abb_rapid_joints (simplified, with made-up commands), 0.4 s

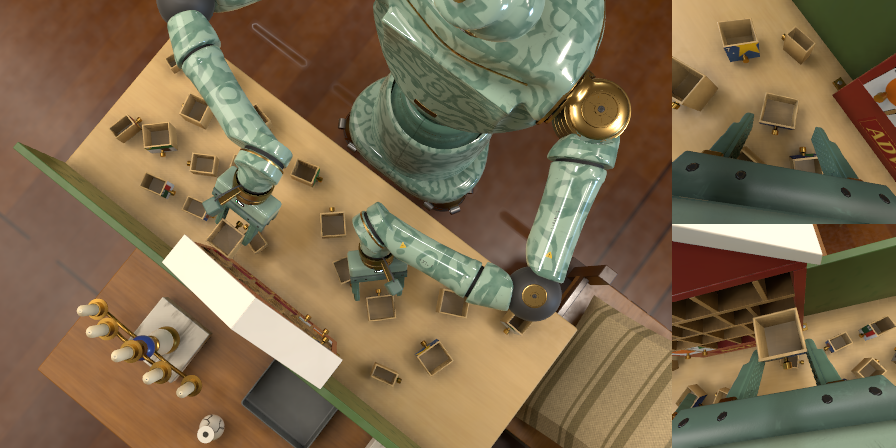R joints 110 34 -95 105 91 -92 102, 607 -131 221, 58 0 -81, 0 -100 0, 53. L joints 93 26 -99 107 96 -126 171, 532 158 83, 41 39 -83, 70 -71 1, 76. Torso joints 256. Base. Camera 569 84 1335, -8 -6 -100, -62 79 0
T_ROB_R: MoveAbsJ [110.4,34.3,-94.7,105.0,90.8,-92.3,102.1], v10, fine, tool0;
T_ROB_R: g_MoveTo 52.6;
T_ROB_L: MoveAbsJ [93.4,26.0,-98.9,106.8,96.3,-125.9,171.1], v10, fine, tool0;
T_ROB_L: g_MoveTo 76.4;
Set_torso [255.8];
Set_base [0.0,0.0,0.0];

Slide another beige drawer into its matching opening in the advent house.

T_ROB_R: MoveAbsJ [110.3,33.9,-94.7,104.4,90.9,-92.2,101.8], v10, fine, tool0;
T_ROB_R: g_MoveTo 42.6;
T_ROB_L: MoveAbsJ [93.1,25.9,-99.2,106.4,96.1,-125.8,171.1], v10, fine, tool0;
Set_base [-0.1,0.0,0.0];
